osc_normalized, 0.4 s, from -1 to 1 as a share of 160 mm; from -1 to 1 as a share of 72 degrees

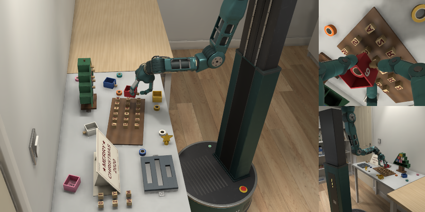R 458 -163 122, 26 -19 -95, 14 98 -16, 43, tips 0 -35 152, 17 10 148, -30 18 152. Base. Camera 1008 1151 1228, -35 -68 -64, -90 43 4

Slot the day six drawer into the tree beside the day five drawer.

[0.248, -0.566, 0.121, -0.003, 0.002, 0.154, 0.61, 0.000, 0.000, 0.000, 0.000, 0.000, 0.000, 0.000, 0.000, 0.000, 0.000, 0.000, 0.000]
